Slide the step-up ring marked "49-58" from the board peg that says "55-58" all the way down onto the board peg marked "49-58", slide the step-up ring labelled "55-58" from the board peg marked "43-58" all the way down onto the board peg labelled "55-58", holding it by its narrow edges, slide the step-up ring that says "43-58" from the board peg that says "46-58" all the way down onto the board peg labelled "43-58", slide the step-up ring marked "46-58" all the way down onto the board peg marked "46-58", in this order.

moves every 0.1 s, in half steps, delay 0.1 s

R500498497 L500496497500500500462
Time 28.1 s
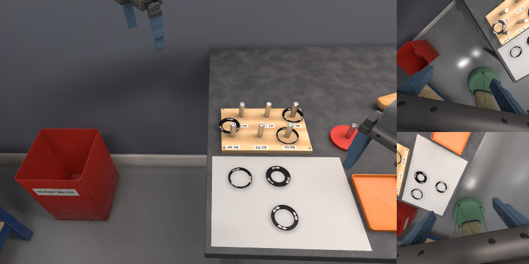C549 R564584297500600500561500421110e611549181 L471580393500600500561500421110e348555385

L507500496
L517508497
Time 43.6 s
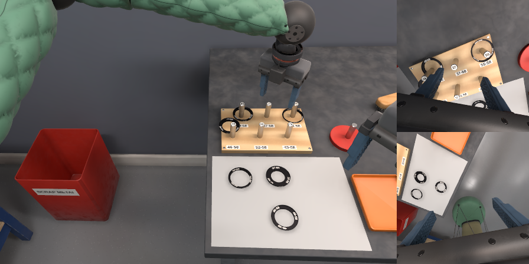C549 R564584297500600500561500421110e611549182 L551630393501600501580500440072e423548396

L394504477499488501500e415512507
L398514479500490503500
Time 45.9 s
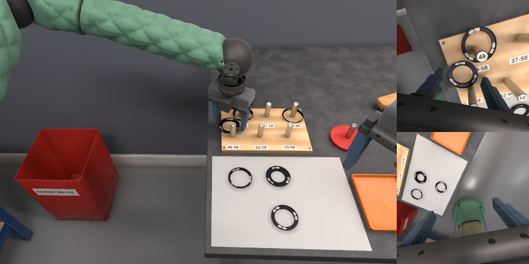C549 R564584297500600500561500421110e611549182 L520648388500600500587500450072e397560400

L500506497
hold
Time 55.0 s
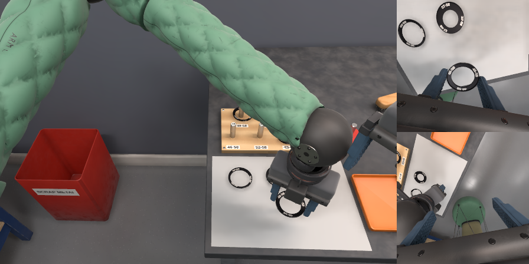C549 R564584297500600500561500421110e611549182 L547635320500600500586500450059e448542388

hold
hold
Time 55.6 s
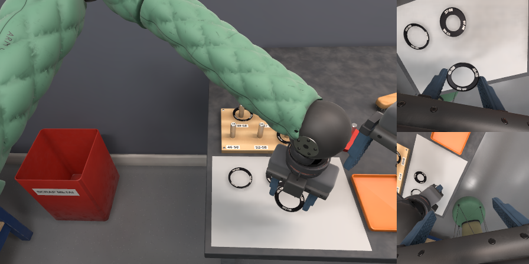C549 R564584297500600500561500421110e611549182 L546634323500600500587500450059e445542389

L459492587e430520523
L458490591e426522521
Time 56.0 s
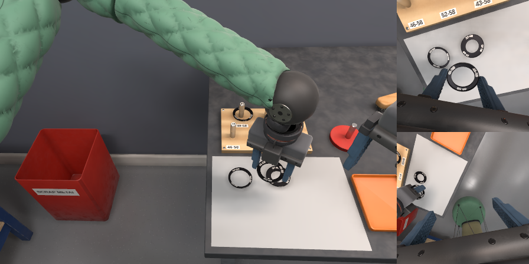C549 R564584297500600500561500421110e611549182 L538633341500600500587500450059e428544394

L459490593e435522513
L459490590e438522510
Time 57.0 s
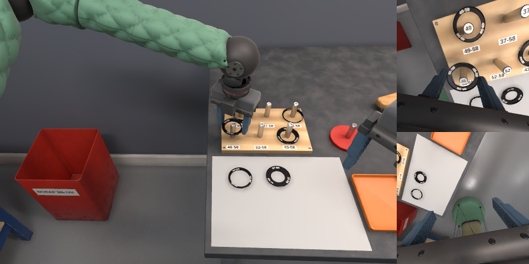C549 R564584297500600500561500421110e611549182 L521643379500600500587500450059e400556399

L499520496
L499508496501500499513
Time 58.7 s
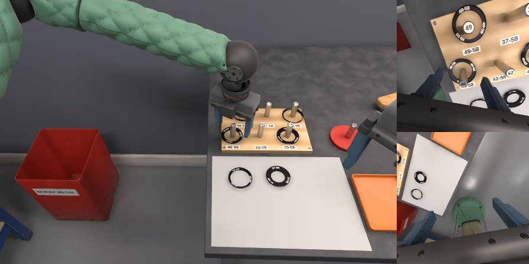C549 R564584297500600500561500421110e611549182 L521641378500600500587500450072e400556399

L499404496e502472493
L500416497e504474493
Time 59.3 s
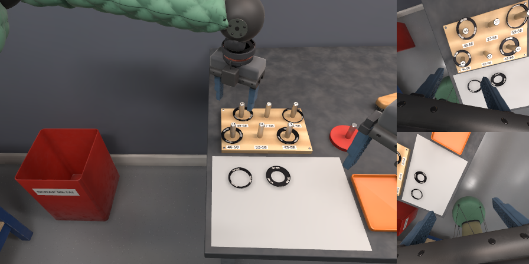C549 R564584297500600500561500421110e611549182 L521618378500600500587500450072e396548397

hold
hold
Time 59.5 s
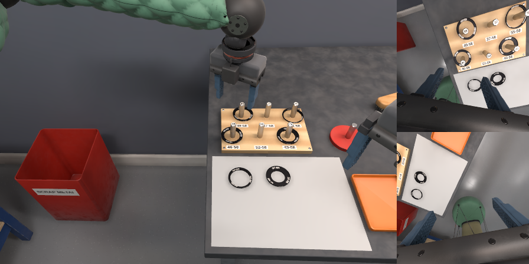C549 R564584297500600500561500421110e611549182 L521617378500600500587500450072e396547397

hold
hold
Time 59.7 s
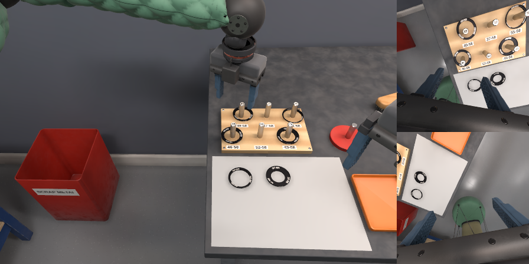C549 R564584297500600500561500421110e611549182 L521617378500600500587500450072e396547397

hold
hold
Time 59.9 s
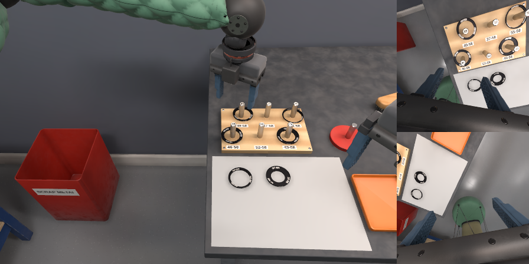C549 R564584297500600500561500421110e611549182 L521617378500600500587500450072e396547397

hold
hold
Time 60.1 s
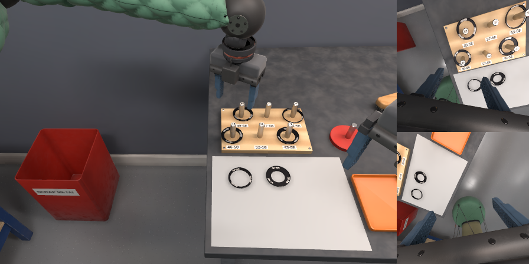C549 R564584297500600500561500421110e611549182 L521617378500600500587500450072e396547397

hold
hold
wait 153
done
